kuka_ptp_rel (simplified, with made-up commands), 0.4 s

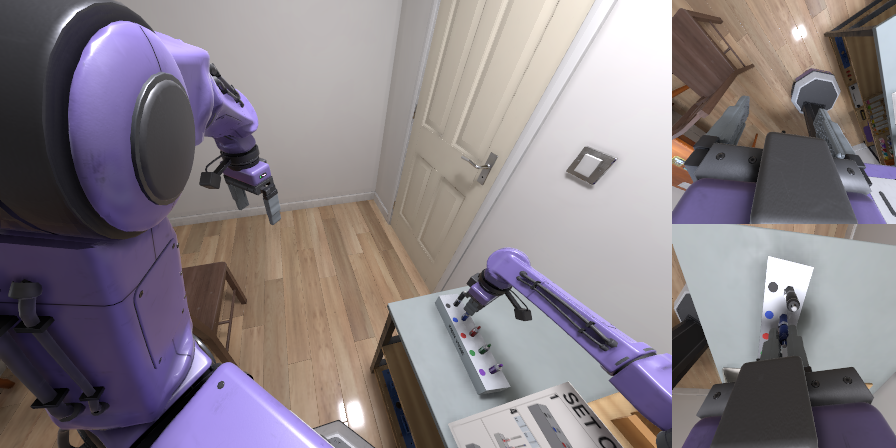R joints 79 25 87 66 -68 -95 11, 603 -143 123, 0 -1 -100, 86 -51 0, 14. L joints 170 -14 -38 113 42 -81 -21, 381 411 423, 0 0 -100, 0 -100 0, 94. Torso joints 796. Base. Camera 121 42 758, 63 37 -68, 51 -86 0

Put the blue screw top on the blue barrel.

R: PTP_REL {A1 2.28, A2 -0.30, A3 -4.04, A4 -0.27, A5 2.46, A6 2.60, A7 43.87}
R: GRIP(0.4)
L: PTP_REL {A1 -0.06, A2 0.04, A3 0.00, A4 0.06, A5 -0.03, A6 0.15, A7 -0.09}
